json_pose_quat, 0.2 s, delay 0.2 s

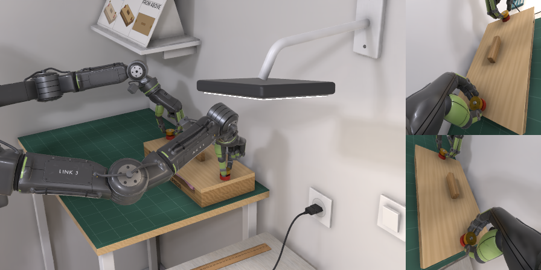R 674 -210 93, 0 1 -100, 69 72 1, 24, tips 14 26 124, 24 65 125, 6 65 125, -10 40 65, -21 39 59. L 674 126 90, -1 0 -100, -71 70 1, 24, tips 13 -27 124, 24 -67 125, 6 -66 125, -10 -41 58, -21 -40 53. Base. Camera -63 -1379 805, 45 79 -40, 86 -51 -3
{"right": {"position": [0.674, -0.210, 0.093], "rotation": [0.002, -0.374, -0.927, -0.006], "gripper": 0.024, "thumb": [0.014, 0.026, 0.124], "index": [0.024, 0.065, 0.125], "middle": [0.006, 0.065, 0.125], "ring": [-0.010, 0.040, 0.065], "little": [-0.021, 0.039, 0.059]}, "left": {"position": [0.674, 0.126, 0.090], "rotation": [0.003, 0.387, -0.922, -0.003], "gripper": 0.024, "thumb": [0.013, -0.027, 0.124], "index": [0.024, -0.067, 0.125], "middle": [0.006, -0.066, 0.125], "ring": [-0.010, -0.041, 0.058], "little": [-0.021, -0.040, 0.053]}, "base": [0.000, 0.000, 0.000]}

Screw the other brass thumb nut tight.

{"right": {"position": [0.674, -0.209, 0.092], "rotation": [0.003, -0.672, -0.741, -0.002], "gripper": 0.006, "thumb": [0.017, 0.051, 0.116], "index": [0.022, 0.052, 0.121], "middle": [0.006, 0.054, 0.119], "ring": [-0.010, 0.040, 0.061], "little": [-0.020, 0.040, 0.055]}, "left": {"position": [0.673, 0.126, 0.089], "rotation": [0.003, 0.681, -0.732, -0.008], "gripper": 0.031, "thumb": [0.014, -0.024, 0.124], "index": [0.023, -0.069, 0.125], "middle": [0.006, -0.069, 0.125], "ring": [-0.010, -0.041, 0.059]}, "base": [0.000, 0.000, 0.001]}
